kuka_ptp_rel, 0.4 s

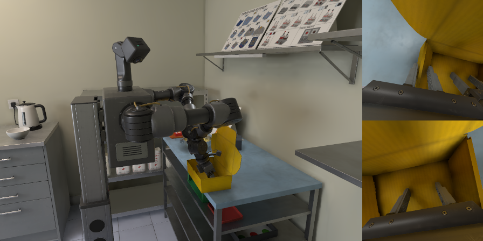R joints 92 -8 -123 108 -68 -28 28, 453 -14 866, 39 -1 -92, -3 -100 0, 64. L joints 93 19 -119 126 -65 -38 11, 464 136 906, 41 -10 -91, -5 -100 8, 24. Torso joints 778. Base. Camera -37 -1055 1479, 29 92 -25, 95 -30 -1

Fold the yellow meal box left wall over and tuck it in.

R: PTP_REL {A1 0.04, A2 -0.12, A3 0.04, A4 0.01, A5 -0.12, A6 0.06, A7 0.14}
R: GRIP(64.2)
L: PTP_REL {A1 -0.74, A2 -3.65, A3 -2.18, A4 -2.06, A5 -3.50, A6 -0.92, A7 2.79}
L: GRIP(9.6)
